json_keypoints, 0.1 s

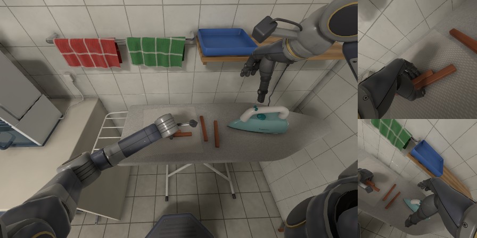R 433 -238 1244, 0 0 -100, 100 0 0, 96, tips 15 -12 123, 21 106 124, 4 106 125, -13 107 122, -28 104 102. L 522 8 897, 0 0 -100, -100 -5 0, 40, tips 15 -17 125, 21 -71 126, 4 -73 126, -13 -73 122, -28 -93 108. Base. Camera 111 -6 1494, 64 -4 -77, -7 -100 0
{"right": {"points": [433.5, -238.4, 1363.9, 375.2, -238.3, 1244.0, 491.2, -238.3, 1243.8], "thumb": [15.0, -12.0, 123.1], "index": [21.1, 105.6, 124.2], "middle": [4.0, 106.3, 125.3], "ring": [-12.5, 106.7, 121.6], "little": [-28.1, 104.4, 102.2]}, "left": {"points": [521.8, 7.4, 1017.1, 491.5, 6.3, 897.1, 551.7, 9.6, 897.0], "thumb": [14.8, -16.9, 124.6], "index": [20.8, -71.3, 125.9], "middle": [4.4, -73.1, 125.5], "ring": [-12.8, -73.3, 122.1], "little": [-27.8, -92.9, 107.9]}, "base": [0.0, 0.0, 0.000]}

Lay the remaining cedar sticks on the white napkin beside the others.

{"right": {"points": [433.5, -238.0, 1363.9, 375.2, -238.1, 1244.0, 491.2, -238.1, 1243.8]}, "left": {"points": [521.9, 7.3, 1017.1, 487.4, 6.1, 897.1, 555.9, 9.8, 897.0], "thumb": [14.8, -14.9, 124.6], "index": [20.8, -78.3, 125.9], "middle": [4.4, -78.3, 125.5], "ring": [-12.8, -79.2, 122.1], "little": [-27.8, -94.9, 106.9]}, "base": [-0.1, 0.2, 0.000]}
